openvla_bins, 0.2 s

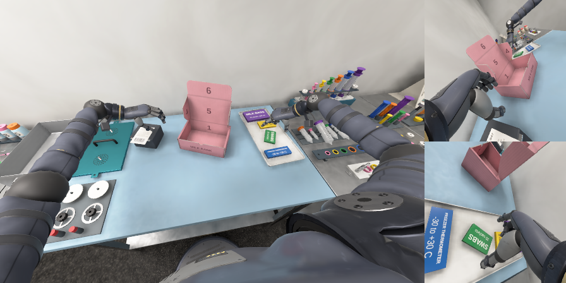R 325 -72 743, 6 51 86, -95 -25 21, 72, tips 15 -12 123, 15 106 123, 6 43 74, -10 40 66, -21 38 61. L -255 -77 656, 44 47 77, -81 58 11, 53, tips 15 -13 124, 21 -81 125, 4 -81 125, -12 -81 121, -28 -83 109. Base. Head -19 50. Camera 1458, 0 -65 -76

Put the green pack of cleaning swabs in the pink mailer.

128 129 130 128 128 128 191 128 128 128 128 128 128 128 128 128 128 128 128 128 129 128 127 130 130 128 128 128 139 128 128 128 128 128 128 128 128 128 128 128 128 128 128 128 128 128 128 128 128
